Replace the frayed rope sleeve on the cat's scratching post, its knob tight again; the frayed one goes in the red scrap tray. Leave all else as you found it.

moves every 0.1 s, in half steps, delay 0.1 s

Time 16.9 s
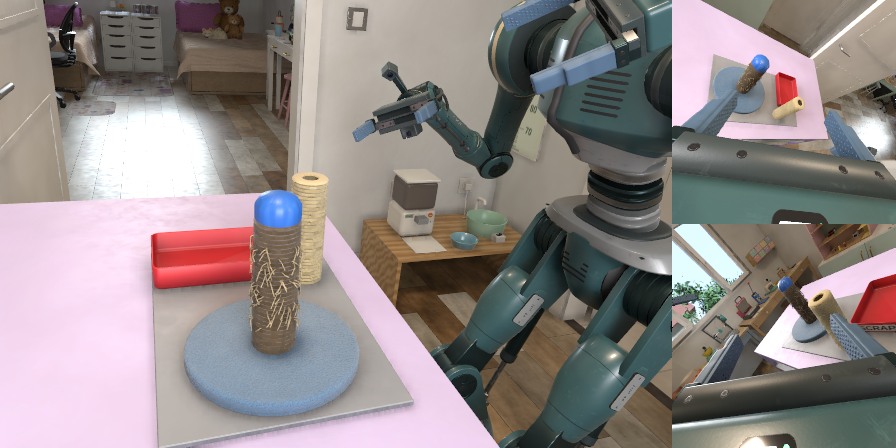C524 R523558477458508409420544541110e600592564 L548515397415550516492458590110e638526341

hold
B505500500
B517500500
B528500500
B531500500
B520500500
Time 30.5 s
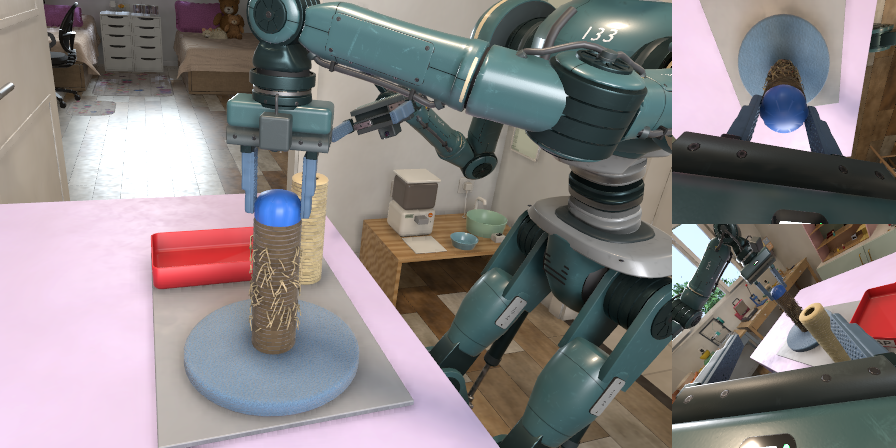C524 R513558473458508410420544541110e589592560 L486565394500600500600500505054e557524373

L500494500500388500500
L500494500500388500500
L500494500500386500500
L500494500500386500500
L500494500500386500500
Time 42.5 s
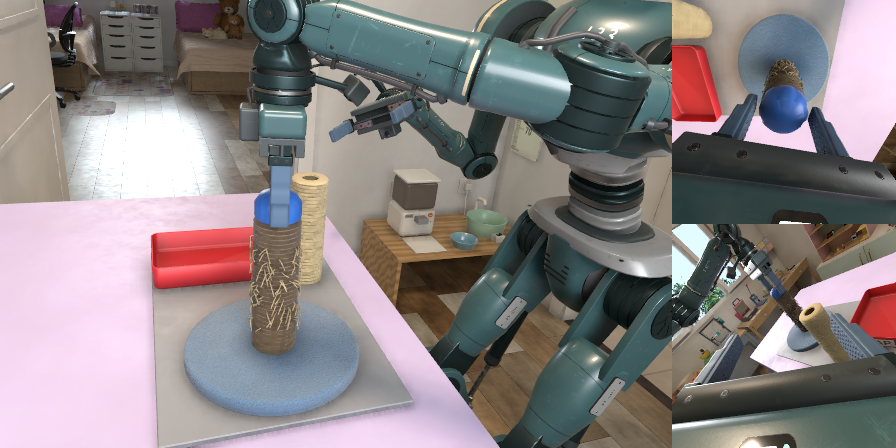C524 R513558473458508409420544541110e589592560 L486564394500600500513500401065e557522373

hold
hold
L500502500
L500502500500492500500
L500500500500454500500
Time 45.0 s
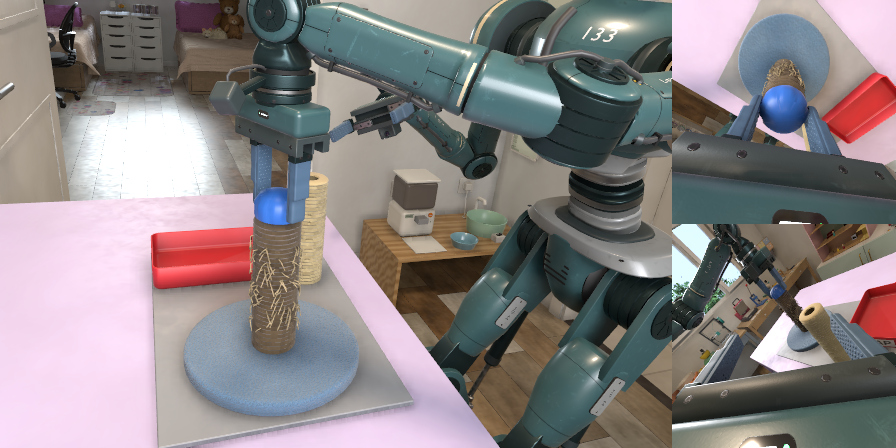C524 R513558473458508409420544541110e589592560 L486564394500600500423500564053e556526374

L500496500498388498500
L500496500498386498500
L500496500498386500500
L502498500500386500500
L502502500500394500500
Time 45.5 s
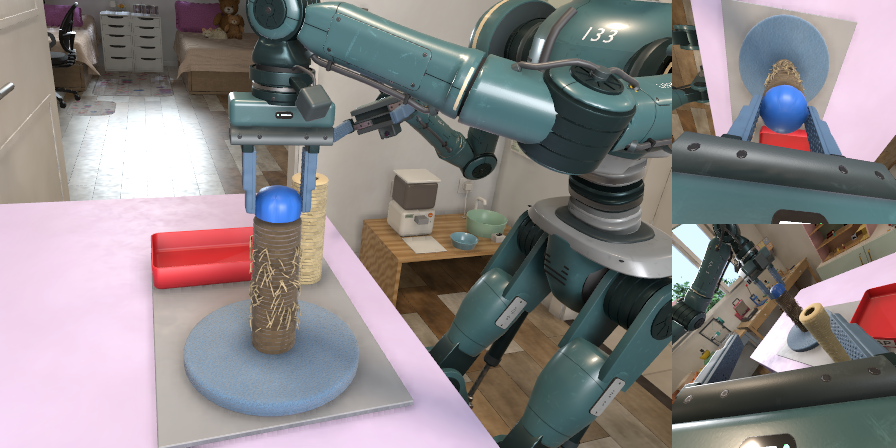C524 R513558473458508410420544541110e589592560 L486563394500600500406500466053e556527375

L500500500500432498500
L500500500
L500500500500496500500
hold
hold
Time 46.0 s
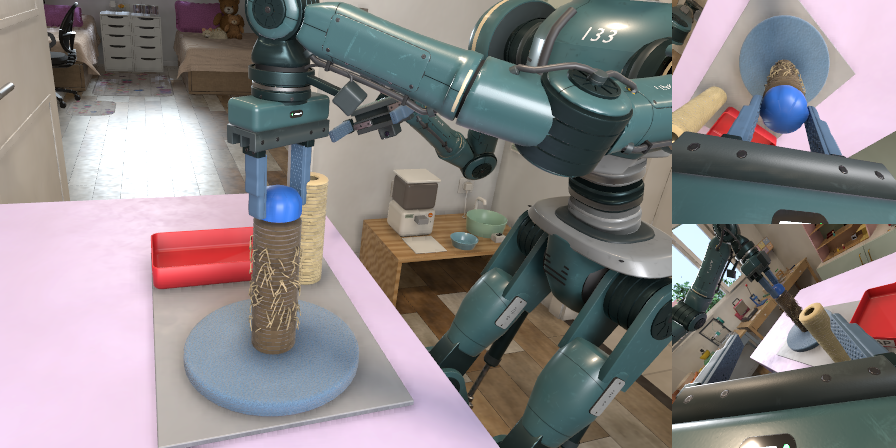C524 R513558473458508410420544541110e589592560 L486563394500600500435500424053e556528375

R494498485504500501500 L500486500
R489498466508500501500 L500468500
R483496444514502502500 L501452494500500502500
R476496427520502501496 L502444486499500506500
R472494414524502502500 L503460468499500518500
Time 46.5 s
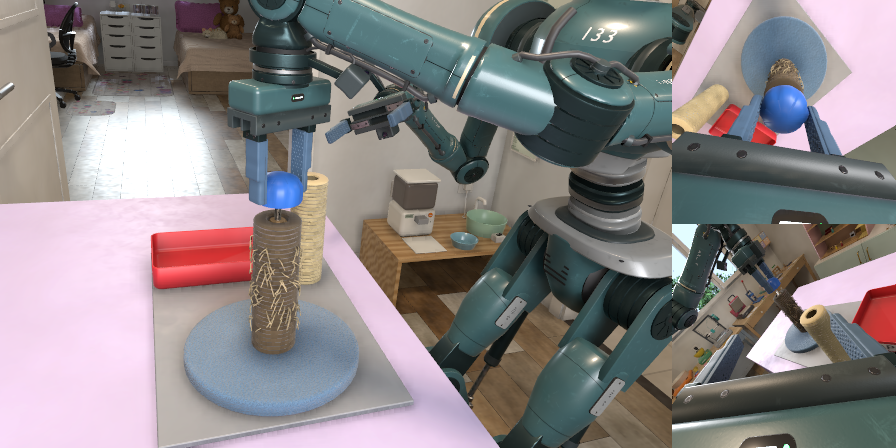C524 R511558468458511410420541543110e581595555 L486559394500600500435500424053e556525375

R471494408524502502500e404508397 L504480452497500530500
R471494404524502502500e412498392 L507496442496500534500
R471494406526502504497 L508496440498500534500
R471496408526502504500 L508498440498500534500
R471498408524502502500 L506496442496500534500
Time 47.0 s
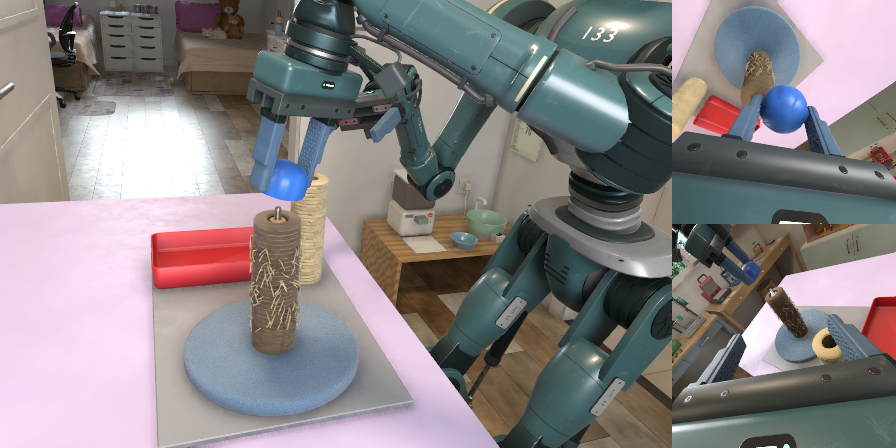C524 R503557441456531416419527553103e556595529 L488552381475597497437482424053e567527360

R471500408524502502500 L507496442496500536500e565530452
R471504408524502504497 L508494440496500536500
R473508406524502504500e447450428 L508496440496500534500
R473510406524500502500e434434445 L508494440496500534500
R474512415524500502500e432424458 L509496445499500532500
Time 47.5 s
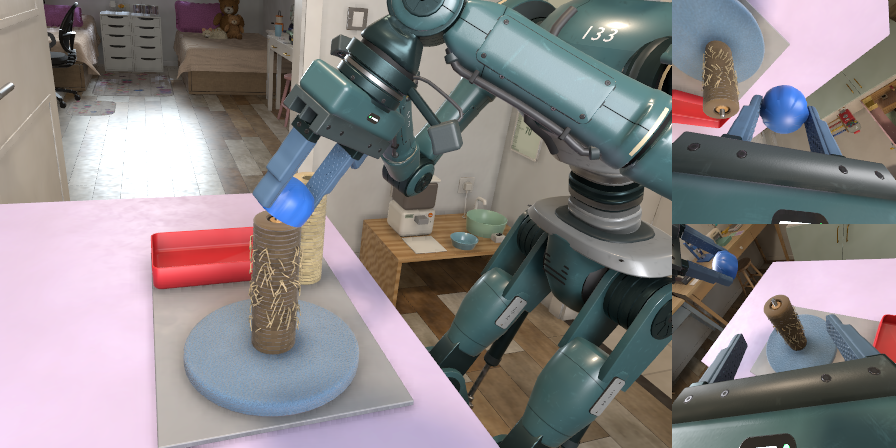C524 R495557416453548426420512559100e539584506 L490551366445583494447460425053e585534347

R476514423520502501500e441424464 L508494451497500530500
R482514440516502501500e456438472 L507496461498500524500
R486510461510500500497e470456483 L504496474499500516500
R493506483504500501497e485476493 L502498488499500508500
hold
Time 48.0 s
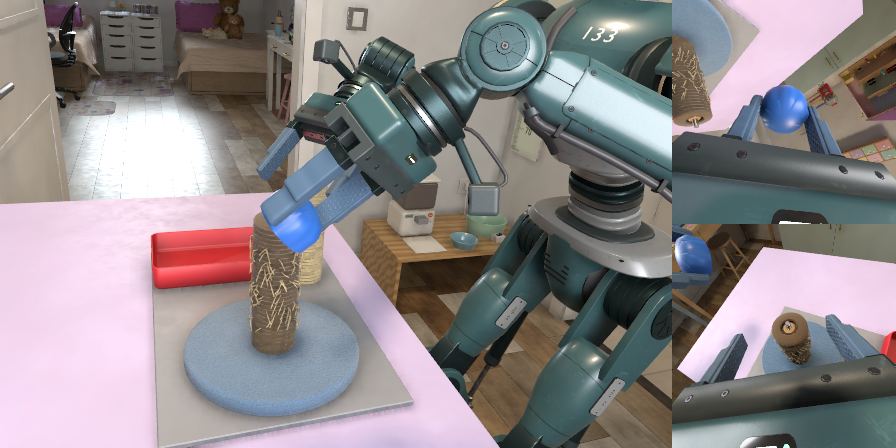C524 R489560398451559436421500561097e526567497 L492550354427568493458447426053e600538342

hold
hold
hold
hold
R495516495500498500496e493494507
R490534488500500498489e488490512
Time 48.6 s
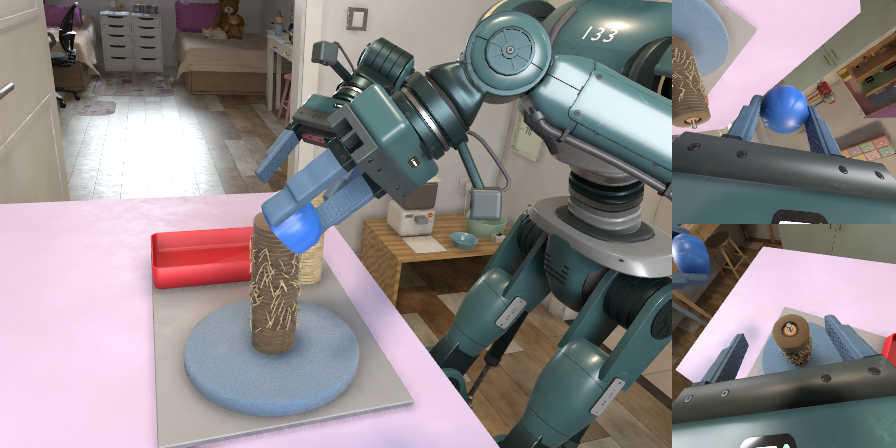C524 R489560398451559436421500561097e525566497 L492550354426567492459446427053e601538342

R485548483500500498500e486486514
R481556481500500500492e492494509
R479562480e504506501
R481562481500500500496
R485550483 L500498500
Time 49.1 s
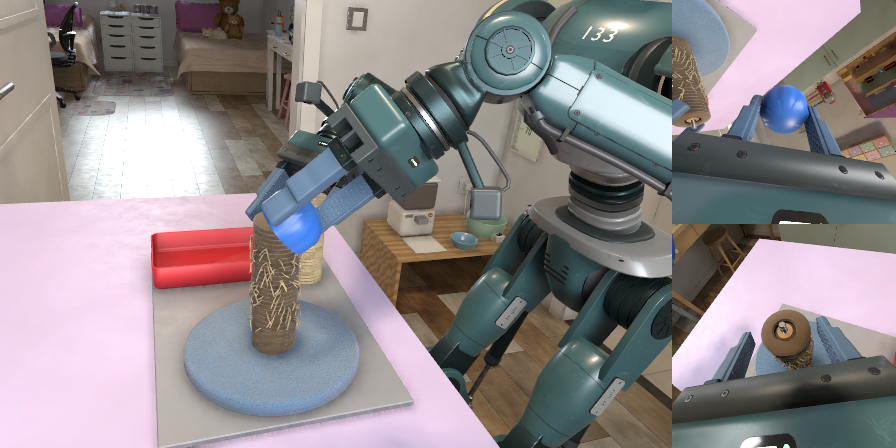C524 R485573394451559436421500561078e523565499 L492550354426567492459446427053e601538342

R488538488
R495520493
hold
hold
R500498502500500500476
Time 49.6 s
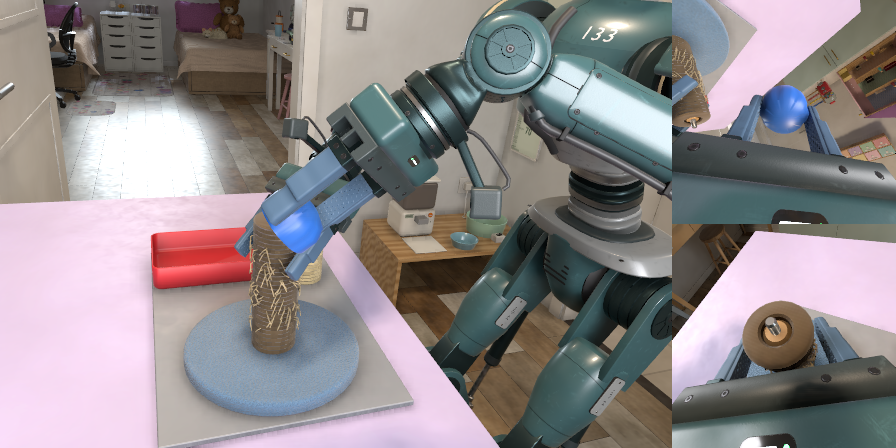C524 R482582391451559436421500561074e525566497 L492549354426567492459446427053e601538342

hold
hold
hold
hold
hold
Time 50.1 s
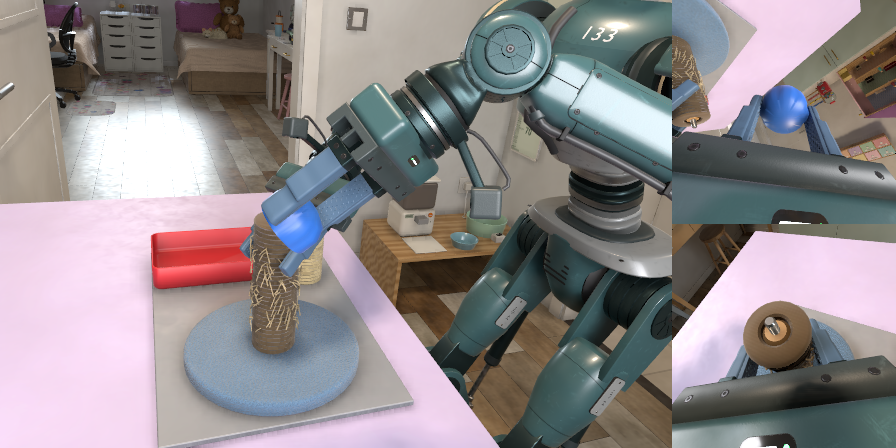C524 R482582391451559436421500561055e525566497 L492549354426567492459446427053e601538342

R500496500
R500480500
R500458498500500500494
R502434498
R502418500500500500504
R502406502
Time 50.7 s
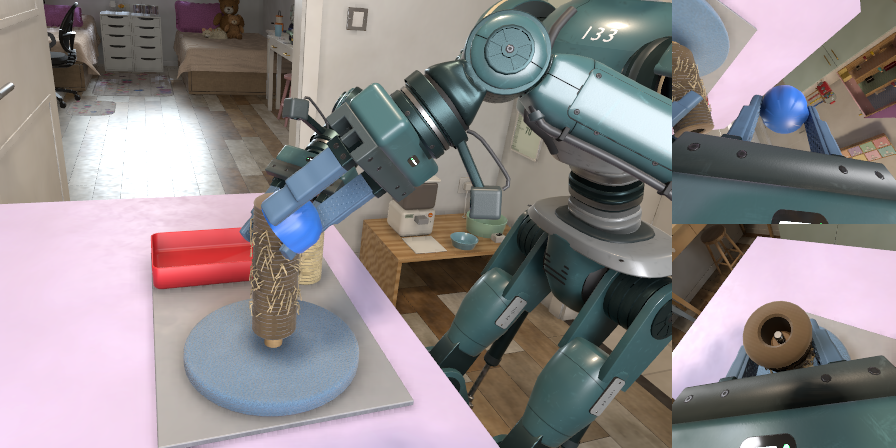C524 R482574391451559436421500561055e523563496 L492550354426567492459446427053e601538342

R502404502
R502406500500500500490
R500406500
R500408500
R502406500
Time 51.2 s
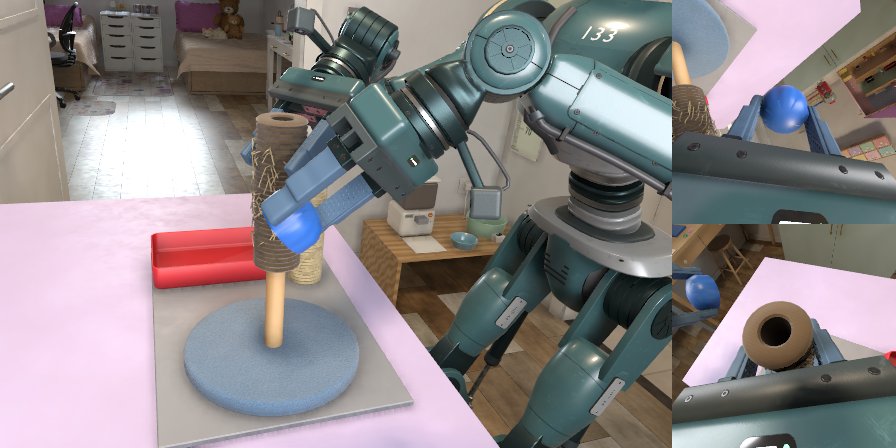C524 R482549391451560436421500561057e519550492 L492550354426567492459446427053e601538342

R500406502500498502500
R496410510
R476446545500498500500
R459486578500498500500
R445506598498496500500e477532575
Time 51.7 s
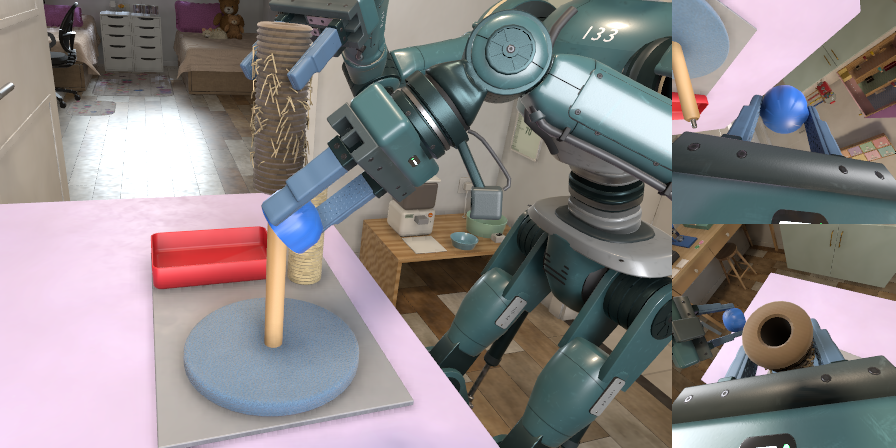C524 R480527394452559436420500560057e515537491 L492549354426567492459446427053e601538342

R447512599
R450520595500498500500
R450530591502496502500
R453544586
R456556580500498500500
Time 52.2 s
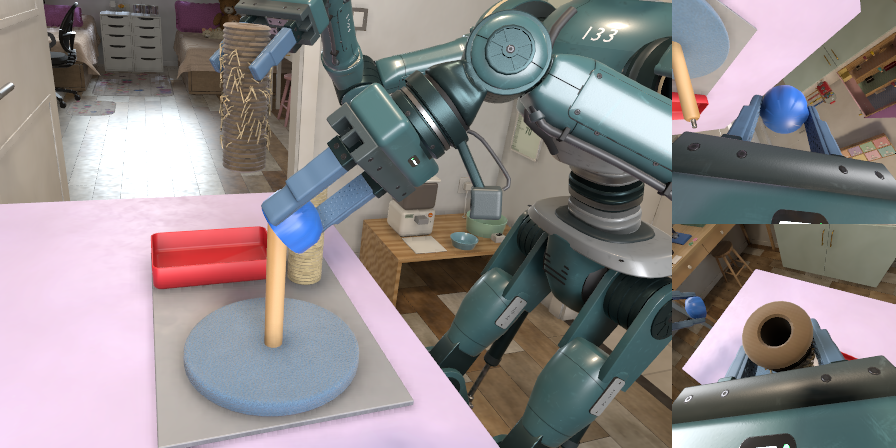C524 R467531420454559434418500557057e511546512 L492549354426567492459446427053e601538342

R462572571500496500500
R465582563
R471590554500498500500
R474592546500498498500e529548543
R477592543500496498500
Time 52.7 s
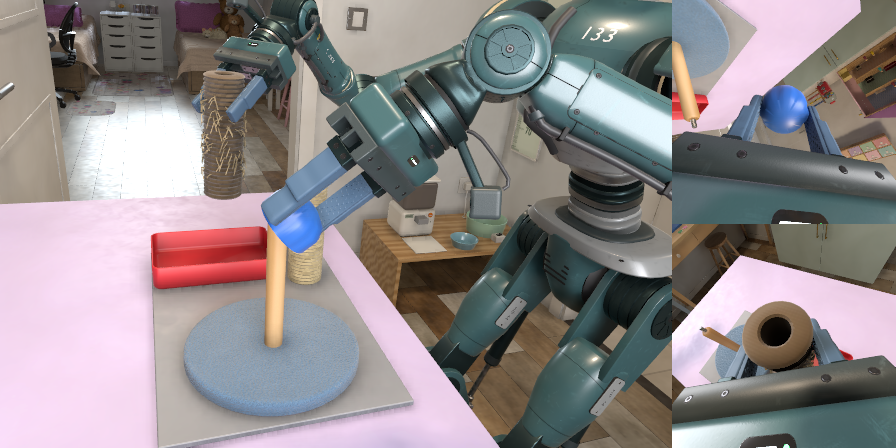C524 R457551439455559433416500555057e515558530 L492550354426567492459446427053e601538342

R477584539
R483564532
R490544523
R496520510
hold
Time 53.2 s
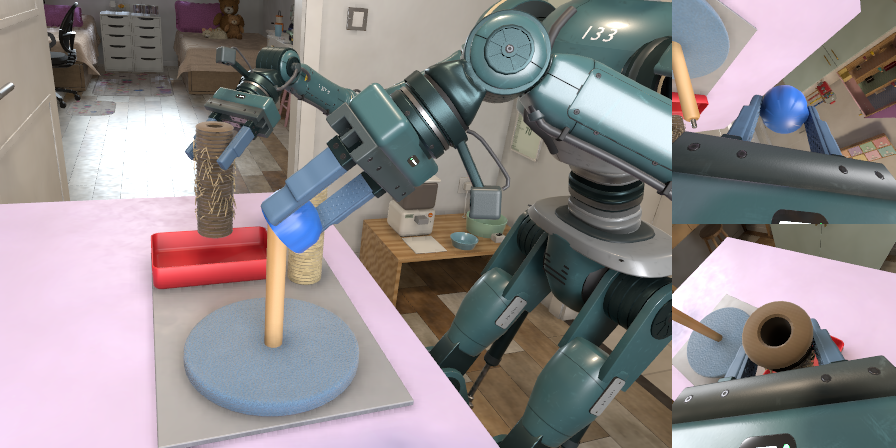C524 R452571448457559432415500553057e521566538 L492550354426567492459446427053e601538342

R500498500500498500500
hold
hold
R500512500
R500526500
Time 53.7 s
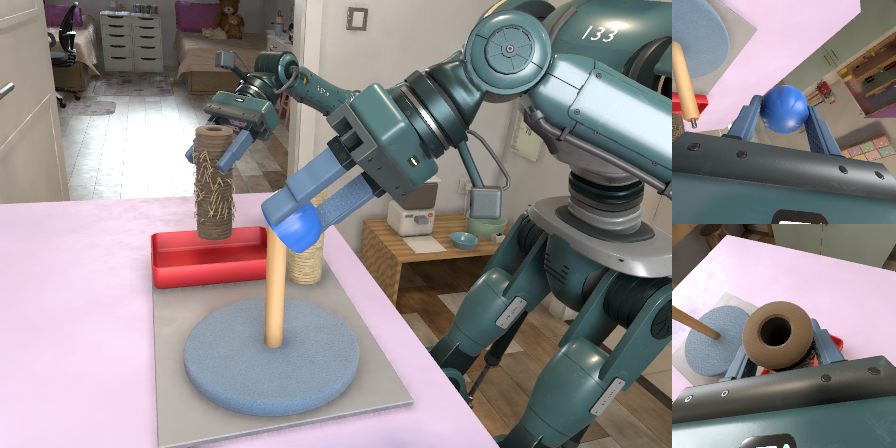C524 R452572448458559431415500553057e521566538 L492550354426567492459446427053e601538342

R500542500
R500548500
R500544498
R500534498
R500526500
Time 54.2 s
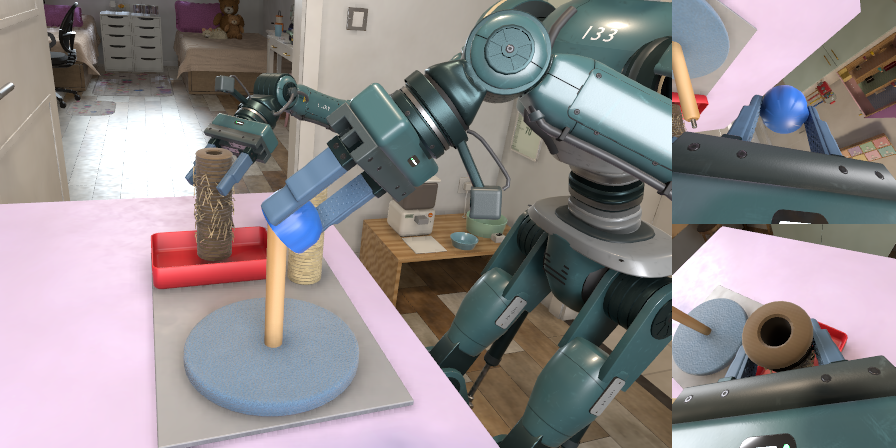C524 R451582448458559431415500553057e524570539 L492550354426567492459446427053e601538342

R500520500500500500519
R500510500
hold
hold
R502498502500500500505
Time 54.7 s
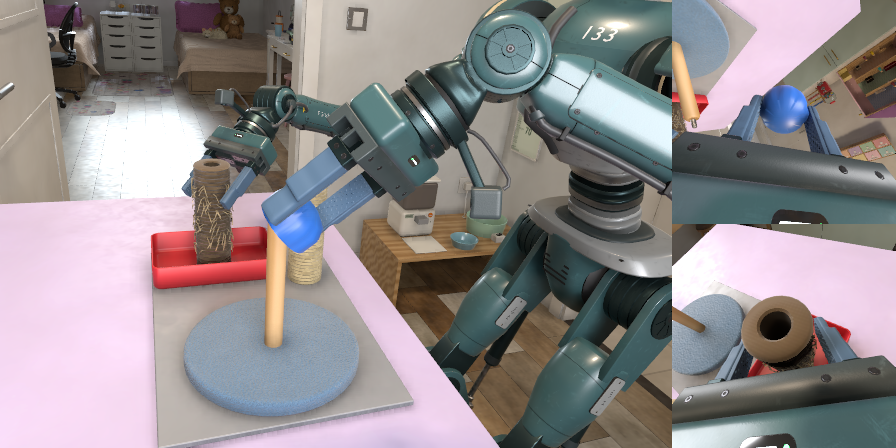C524 R451586448458559431415500553076e525571539 L492549354426567492459446427053e601538342

R507486507
R512470516500500500511
R519448530
R531430535500502500506
R550428529502506500500
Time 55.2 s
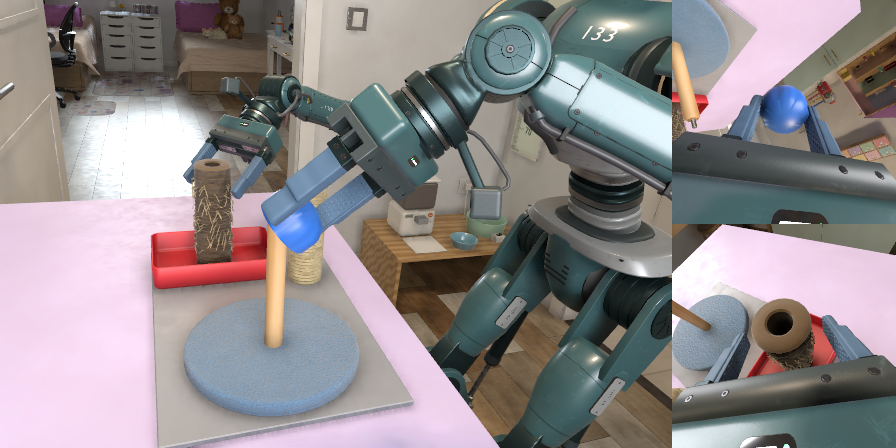C524 R454580452458559431415500553092e525570543 L492550354426567492459446427053e601538342

R570436518502510498500
R583448504503512496500
R590460493505514497500e503506496
R595478487505516495500e504516487
R597496488505518495503
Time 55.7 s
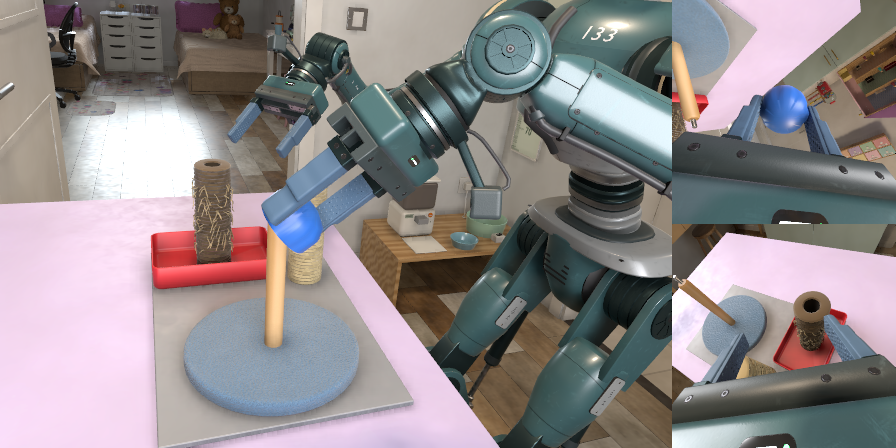C524 R472564455452561437420500560096e526568549 L492550354426567492459446427053e601538342

R591518489505516497500
R581534491503514496500
R558534493503510496500
R537526496503508496500
R517514497
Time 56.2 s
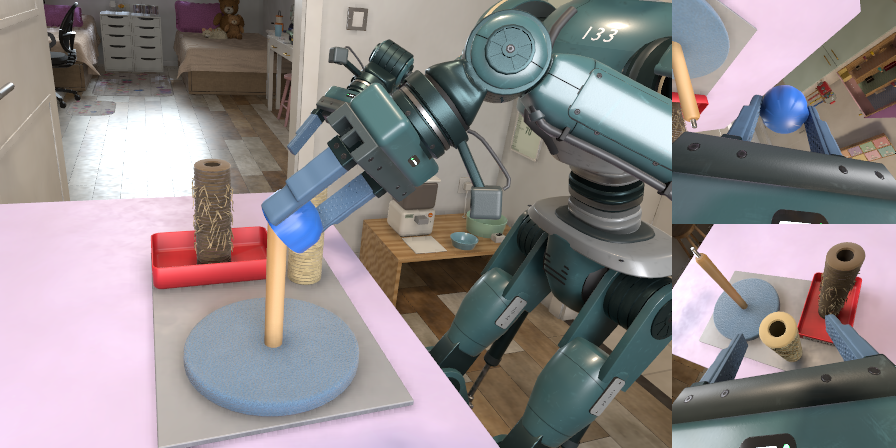C524 R494568453446565446429500571099e530574544 L492549354426567492459446427053e601538342

hold
hold
R500500500
R498502498500500500495
R495512495
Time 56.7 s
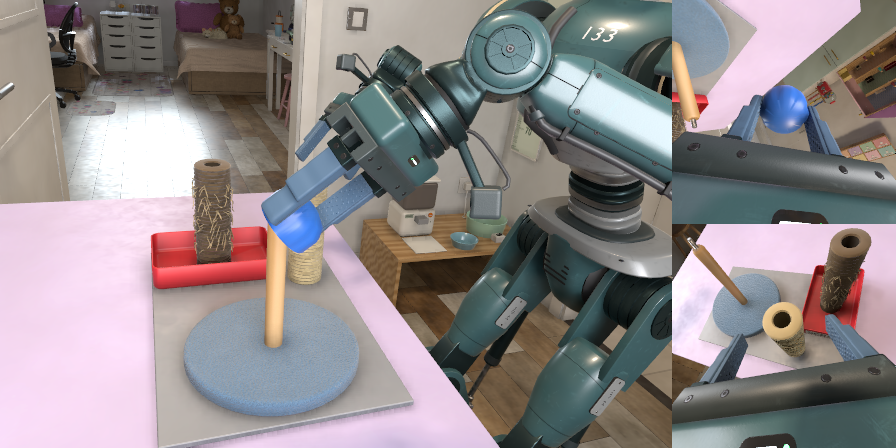C524 R497570452446565447431500572098e530575543 L492549354426567492459446427053e601538342

R490524488500500500492
R483536481
R480546476500500500492
R478550476
R478548476500500500496
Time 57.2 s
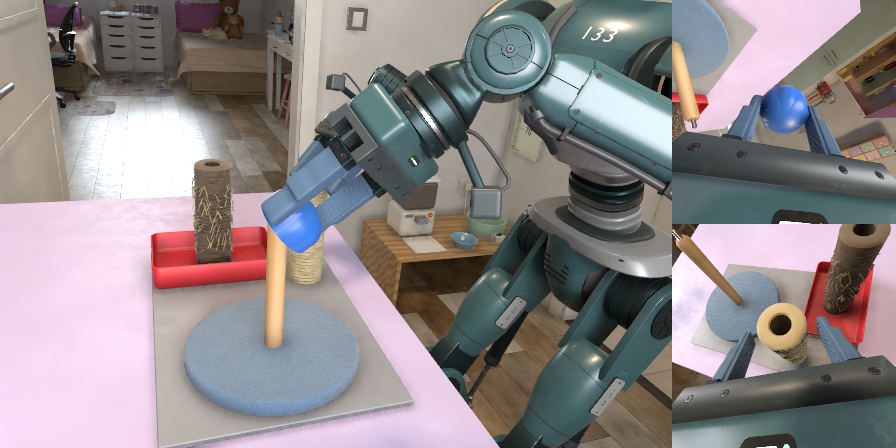C524 R493579448446566448431500572078e532578542 L492550354426567492459446427053e601538342

R483538481
R488528486
R493514493
hold
hold
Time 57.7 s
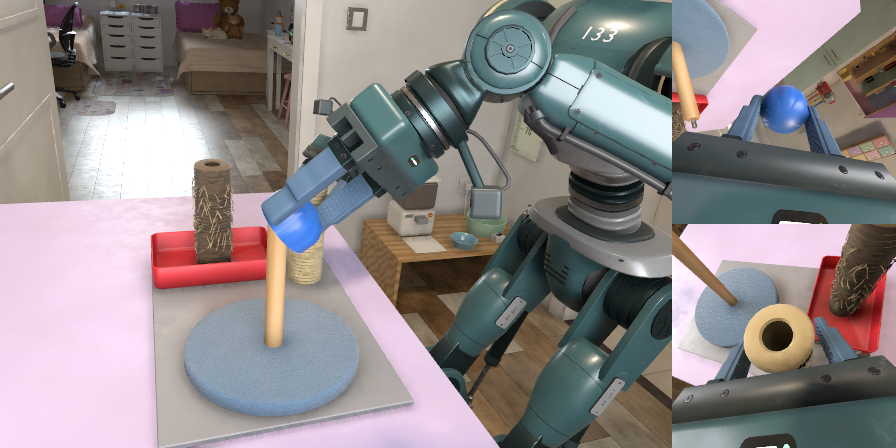C524 R489586444446566448431500572074e534580540 L492549354426567492459446427053e601538342

R502500500500500500476
hold
hold
hold
hold
hold
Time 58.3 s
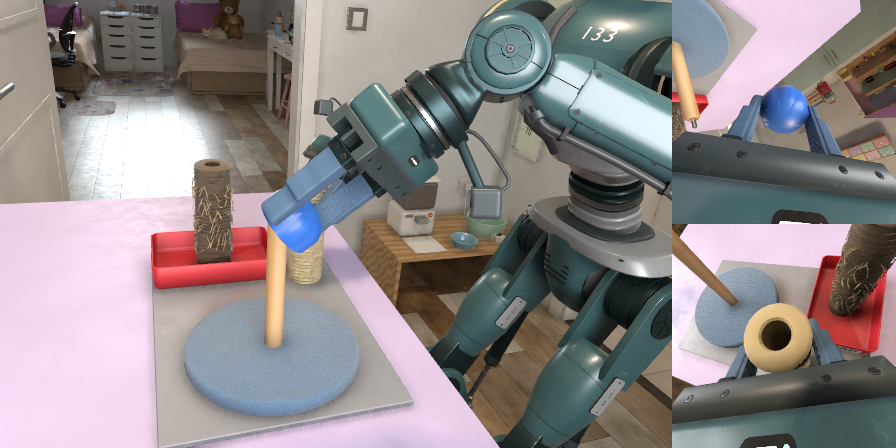C524 R489586444446566448431500572055e534580540 L492549354426567492459446427053e601538342

R500498500
R500482500500500500494
R500462500
R499434494
R498416486500498502500
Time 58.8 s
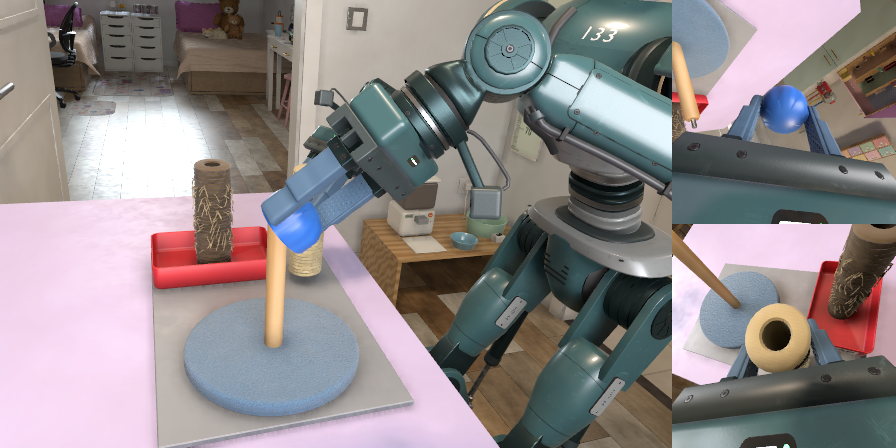C524 R489581444446566448431500572054e532579539 L492550354426567492459446427053e601538342

R498406473500496500500
R496404465500496500500 L500500500
R495404457500494500500
R495404455500494502500
R495406455498494502500
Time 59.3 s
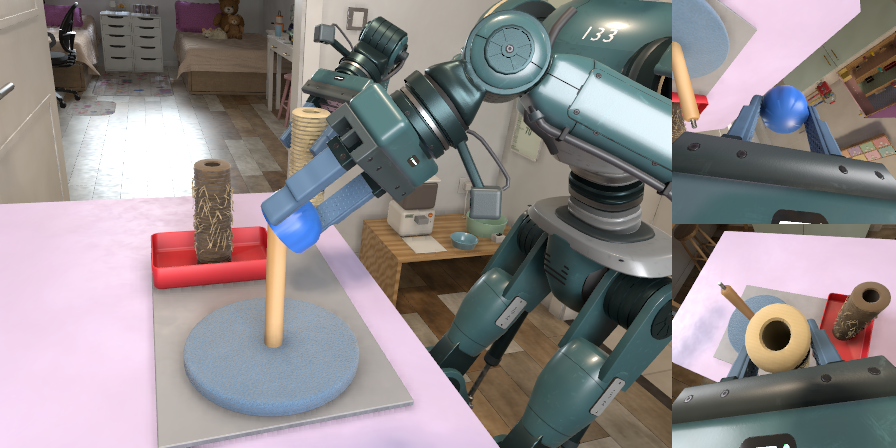C524 R488556435448566446428500569053e521568525 L492550354426567492459446427053e601538342

R496406453498494500500e462422447
R494410450500494500500e466416450
R493414444500494502500
R493428430500494500500
R490444415500494500500
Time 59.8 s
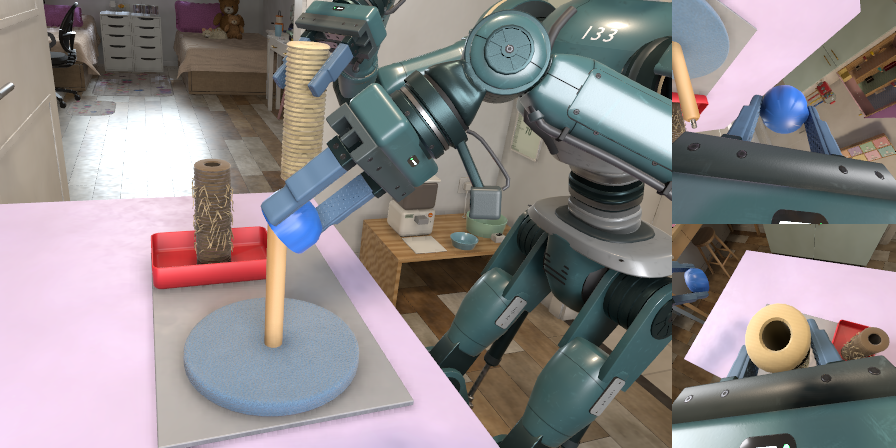C524 R486532421450565443424500565053e512549510 L492550354426567492459446427053e601538342

R489470405500494500500
R486486400498494502500
R487498407498494502500
R491506421
R494516448
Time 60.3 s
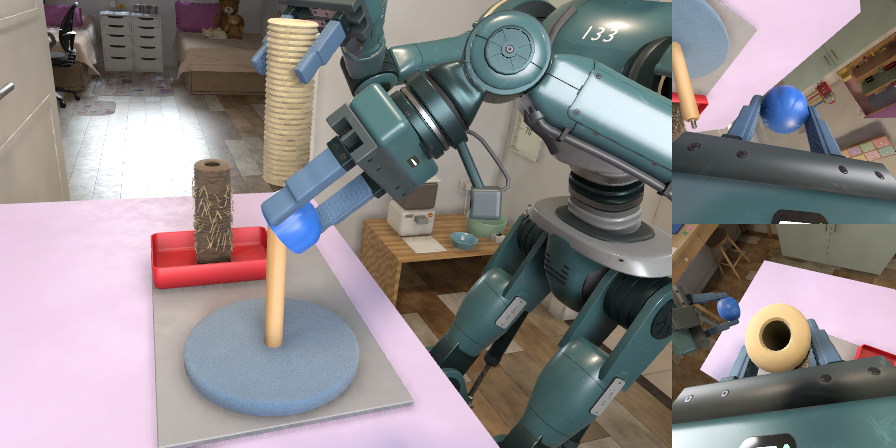C524 R483527396454565440421500561053e515536491 L492550354426567492459446427053e601538342

R496524475
R497518493
R498508500500498500500
hold
hold
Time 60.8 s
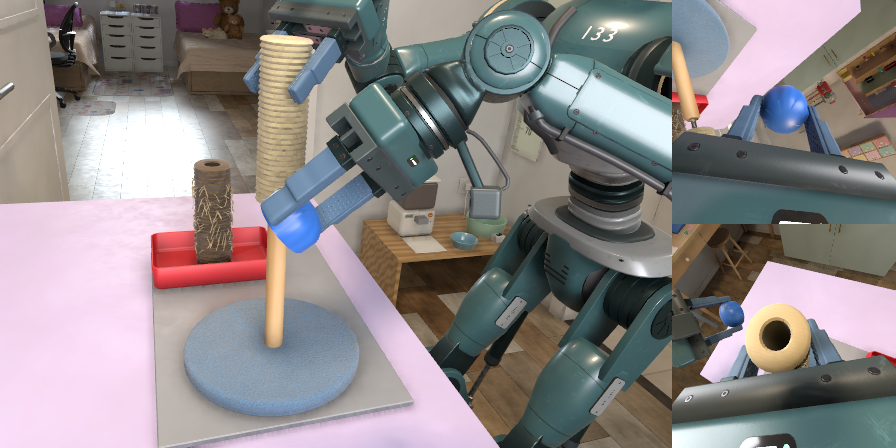C524 R482531391454565440420500561053e517536486 L492550354426567492459446427053e601538342

R500510502
R500522502
R498530500
R500530500e506528501
R500530500e506526501
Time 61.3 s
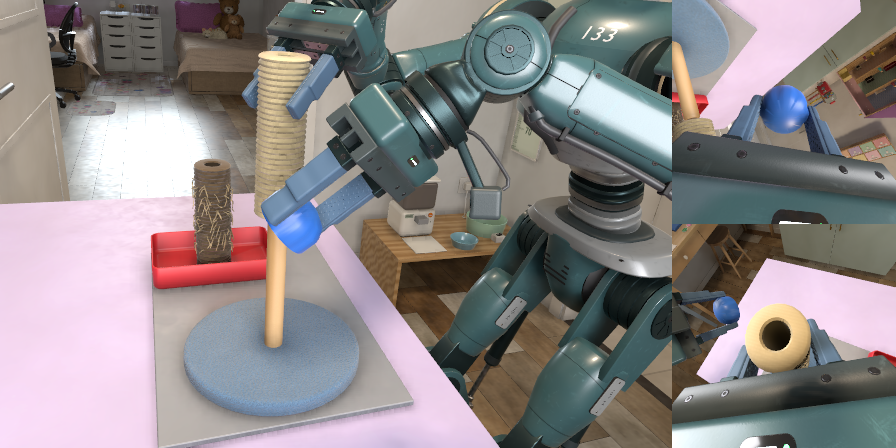C524 R482536391454565440420500561053e517538487 L492550354426567492459446427053e601538342

R502532500
R500536500
R498558502
R496570499500500498500
R500580500
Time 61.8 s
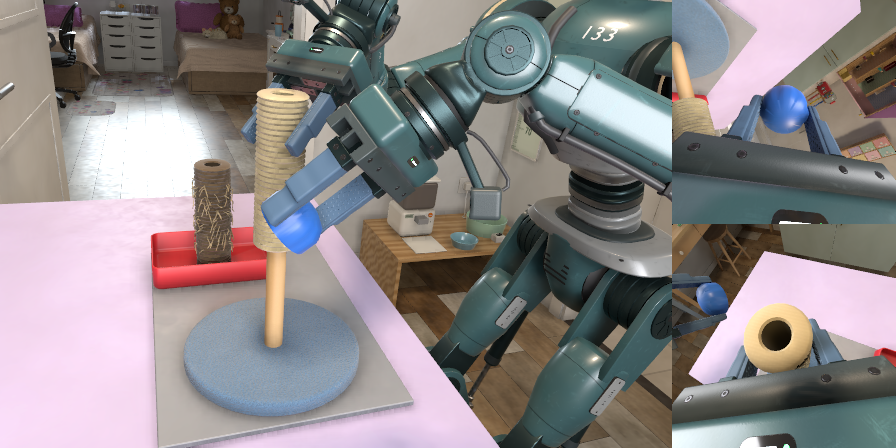C524 R482547391454565440420500560056e518545489 L492550354426567492459446427053e601538342

R500588500
R500592500
R500590500e509538520
R502586500e503526521
R502568500
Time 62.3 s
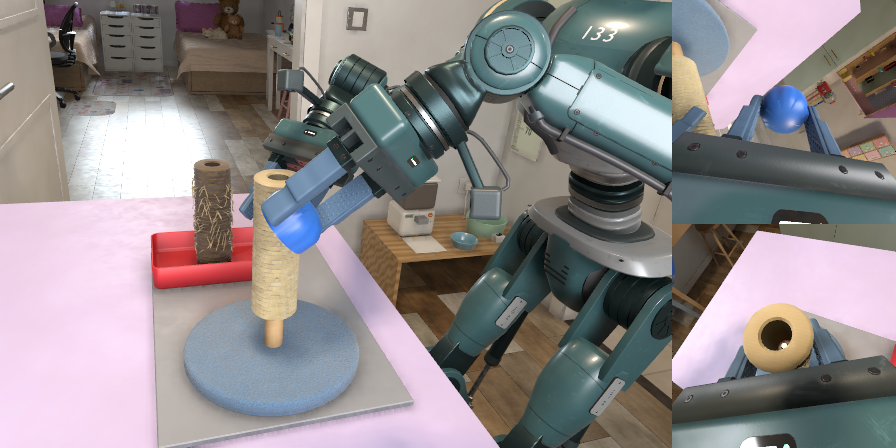C524 R482571391454565440420500560057e521557494 L492550354426567492459446427053e601538342

R500550502
R500534500
R500524500500502500519
R500512500
R502504500
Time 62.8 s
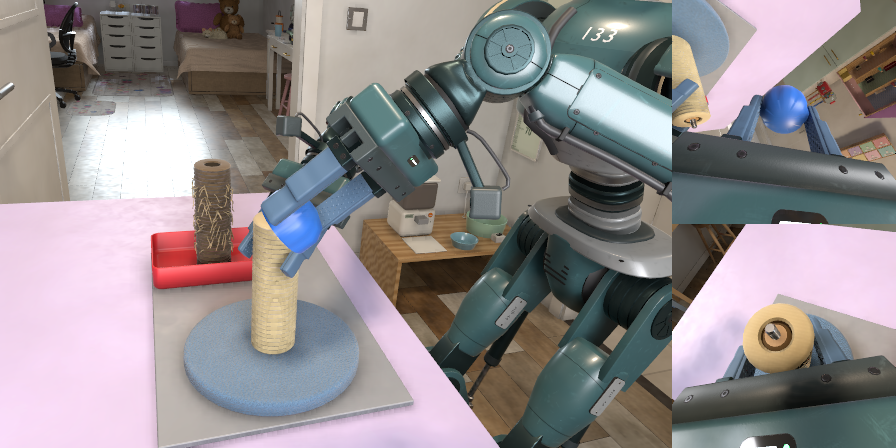C524 R482582391454565440421500561065e522562496 L492549354426567492459446427053e601538342

hold
R502498502 L500500502
R505486507 L498502510501500494500
R510472516 L497504520502500488500
R519454530 L494504534501500480500
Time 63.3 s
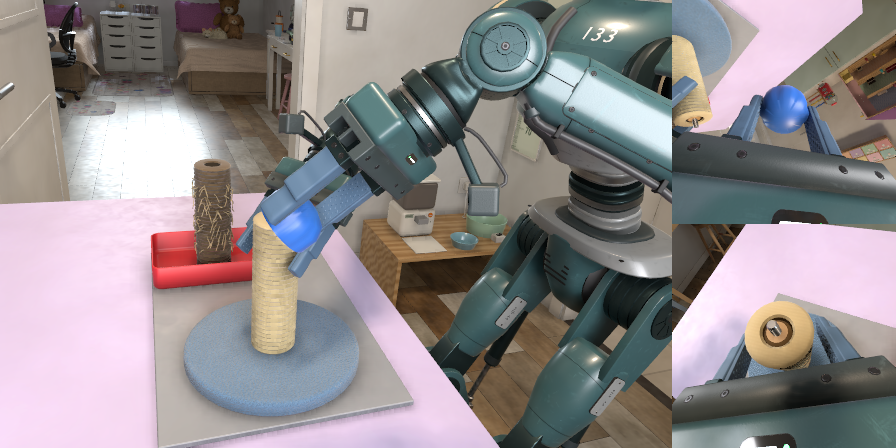C524 R483580392454565440421500561076e522562496 L492550355428569493457448426053e600538342

R524438540500500500505 L492506547503500472500
R521430554 L491506555503500468500
R514434565500502500507 L493506558504500466500
R502440575500504500500 L493506558502500466500
R491448582500506500500 L492506560502500466500
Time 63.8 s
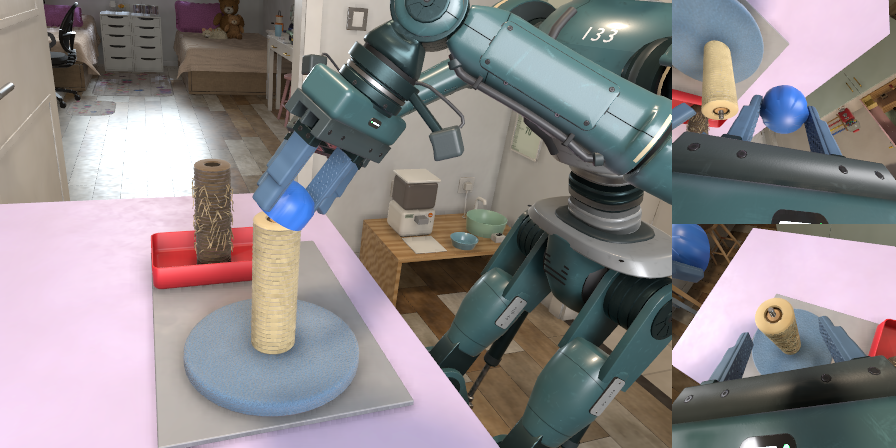C524 R488564406453565440421500562083e518559505 L490552368449586495445463425053e584535348

R482454586500506502500 L492506560504500466500
R477458587500506502504 L492504560504500466500
R477458589498506502500 L493504558504500464500
R477460587498508500500 L493504558504500466500
R480462584500508500500 L493506554503500468500
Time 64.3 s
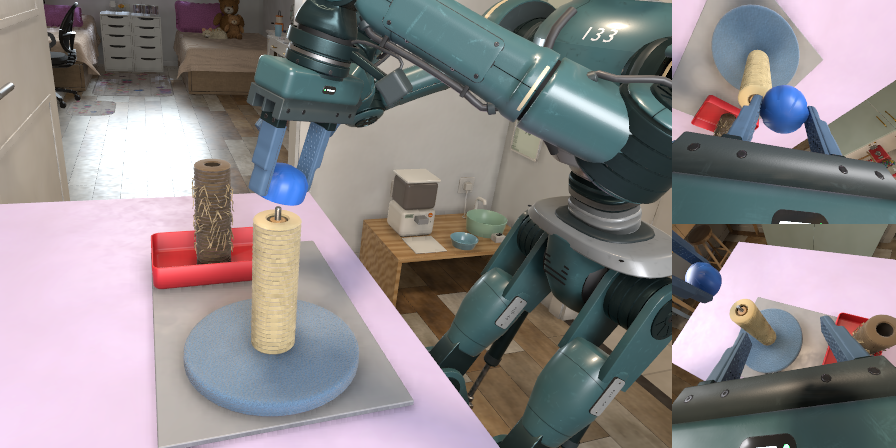C524 R483553426449563442425500566087e514557522 L488553382476597498437483424053e566528362

R482464574500506502503 L496510548503500470500
R485474556 L498516536502500478500
R490482537500502500500 L498522524500500488500
R495492517 L498526512501500494500
L499528504
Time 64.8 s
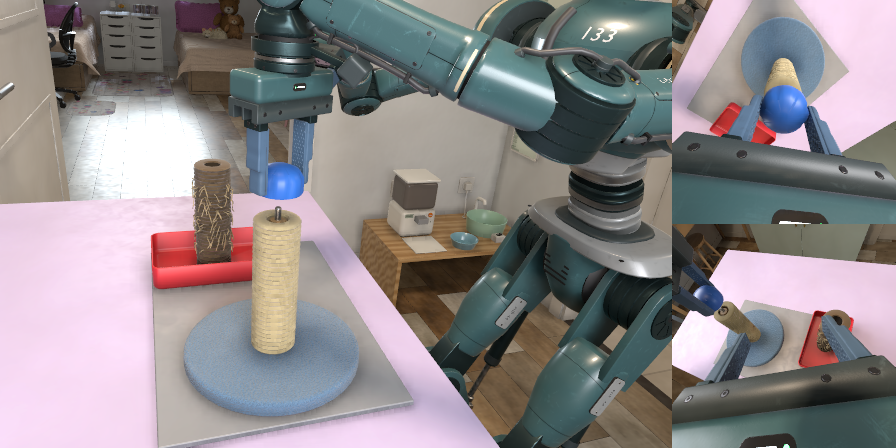C524 R479544444446563444428500569090e514554535 L486557394500600500435500424053e555525375

L500518502
L500506500
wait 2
L500502500
L498506500
L498510498
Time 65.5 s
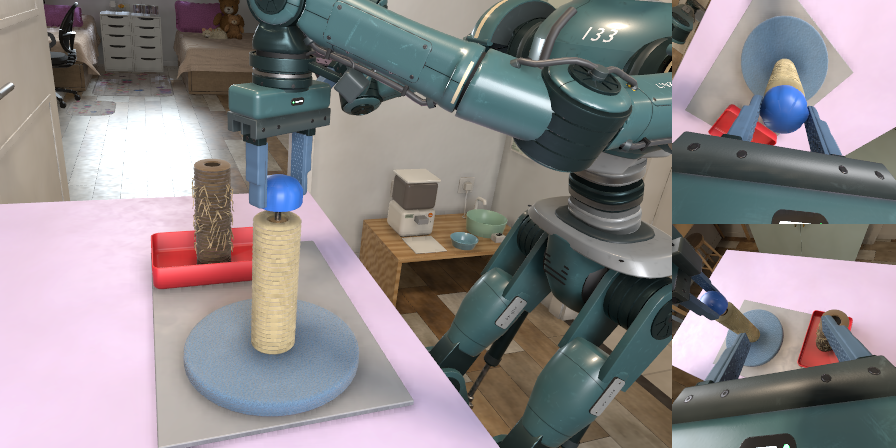C524 R479544444446563444428500569090e514553536 L486560394500600500435500424053e555527376

L500510500
L500510500
L500510500
L500510500
L500510500
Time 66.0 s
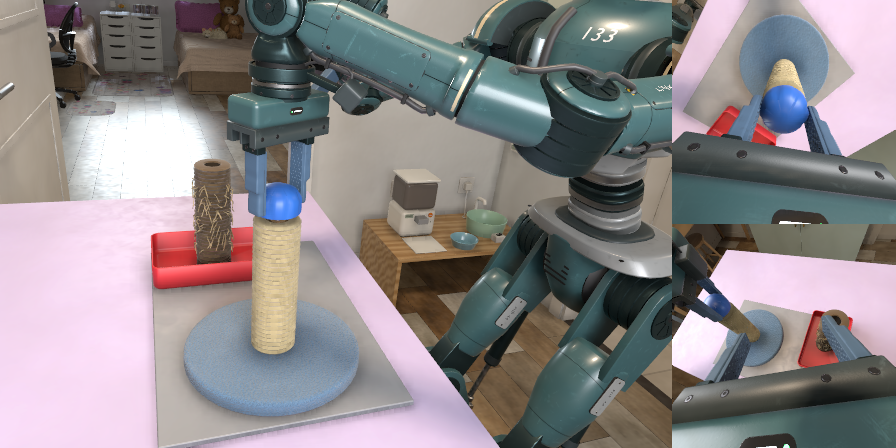C524 R479544444446563444428500569090e514553536 L486563394500600500435500424053e556528375

L500510500
L500500500
hold
hold
hold
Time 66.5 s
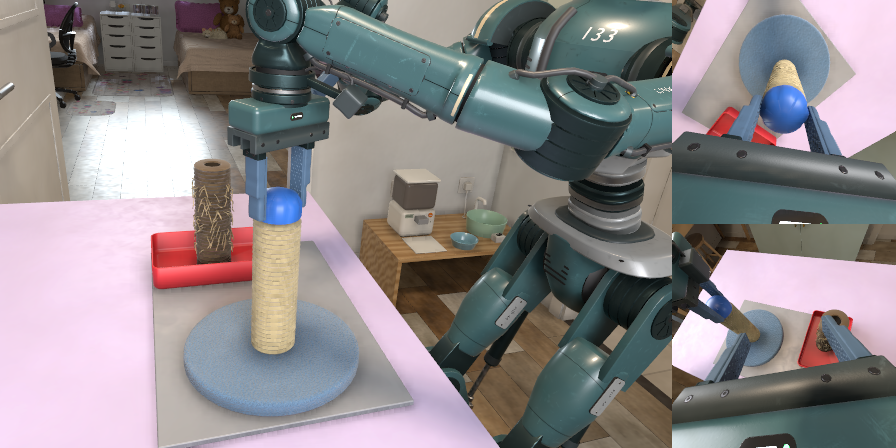C524 R479544444446563444428500569090e514553536 L486564394500600500435500424053e556529375

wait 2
L500500500500508500500
L500500500500546500500
L500500500500588500500
L500500500500608500500
L500500500500614500500
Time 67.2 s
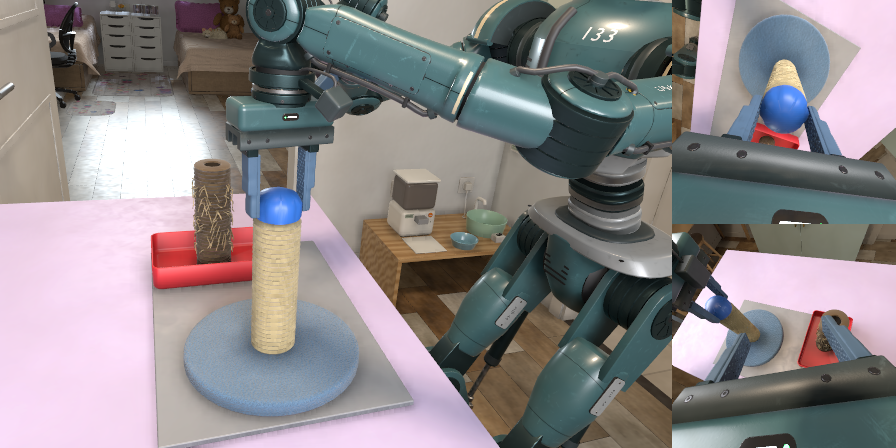C524 R479544444446563444428500569090e514553536 L486564394500600500409500459053e556528375

L500502500500612500500
L500502500500614500500
L500502500500614500500
L500502500500614498500
L500502500500614498500
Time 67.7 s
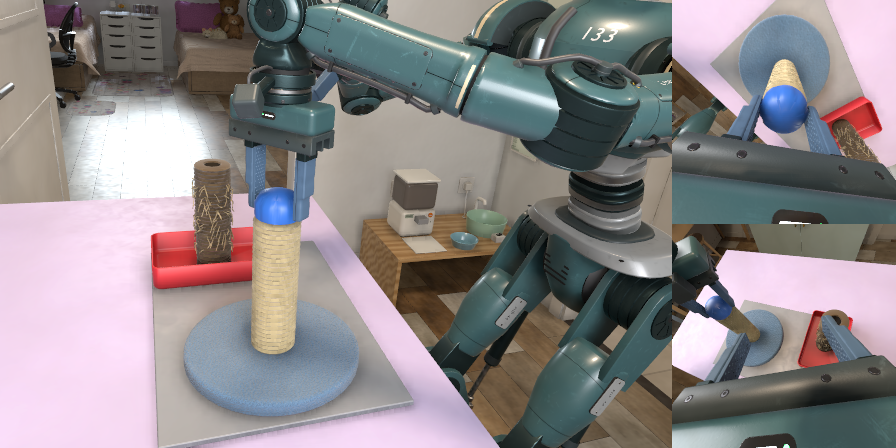C524 R479544444446563444428500569090e514553536 L486564394500600500419500558053e556526374

L500502500500614498500
L500502500500614498500
L500502500500614498500
L500502500500614498500
L500502500500612498500
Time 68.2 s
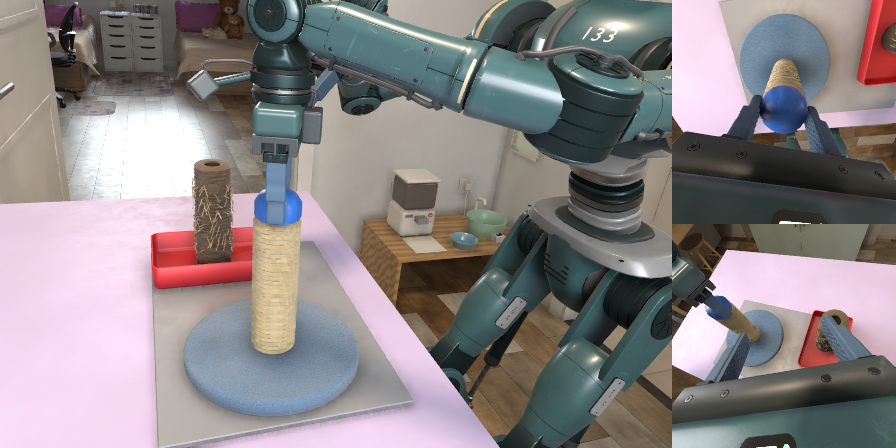C524 R479544444446563444428500569090e514553536 L486564394500600499510501600053e556525374

L500502500502612500500
L500502500502612498500
L500502500500614498500
L500502500500616498500
L500502500500614498500
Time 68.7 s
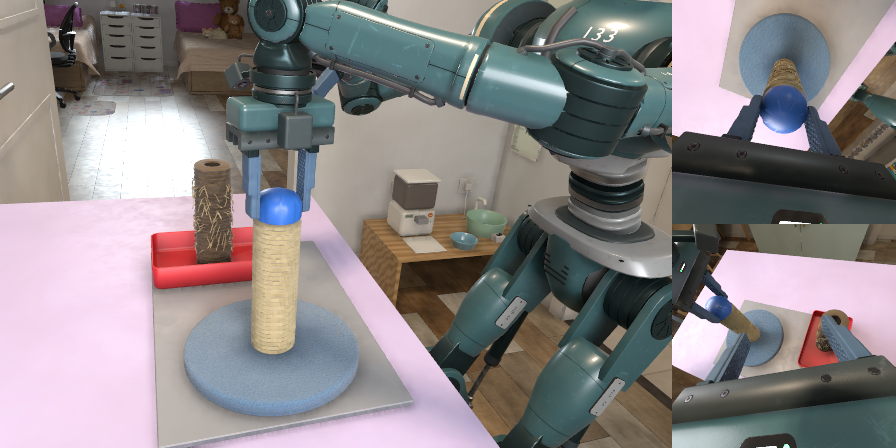C524 R479544444446563444428500569090e514553536 L486564394500600499591501541053e557523373

L500502500500612498500
L500502500500614498500
L500502500500614498500
L500502500500614498500
L500502500500614498500
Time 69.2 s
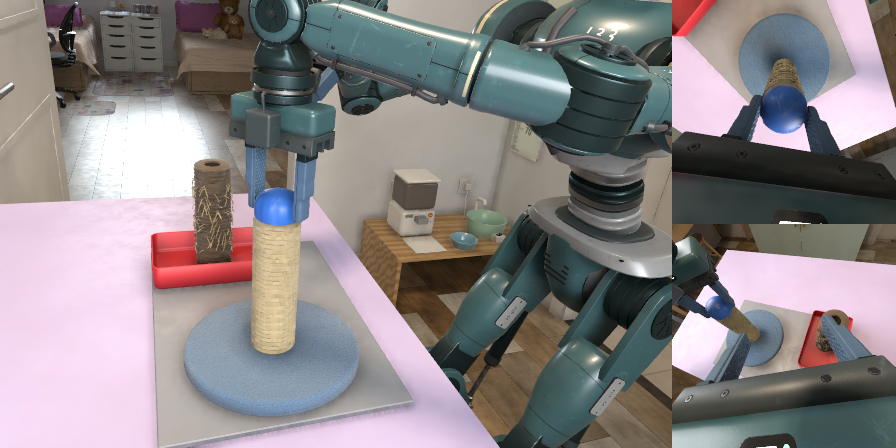C524 R479544444446563444428500569090e514553536 L486564394499600500582501442053e557522373

L500502500498614498500
L500502500498604498500
L500502500498566498500
L500502500498526498500
hold
